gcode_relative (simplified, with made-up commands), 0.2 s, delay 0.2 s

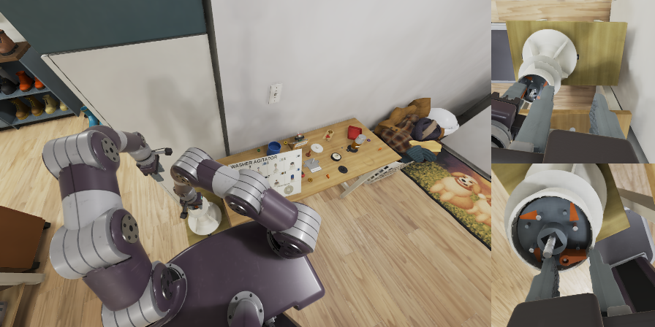R 392 100 115, 1 0 -100, -28 -96 0, 35. L 522 198 298, 1 0 -100, 99 -17 1, 41. Base. Camera 11 -25 952, 53 -21 -82, -37 -93 0

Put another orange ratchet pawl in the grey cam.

T1 G91 G1 X-1.8 Y-7.4 Z23.3 A-0.1 B0.1 C0.5 S34.6
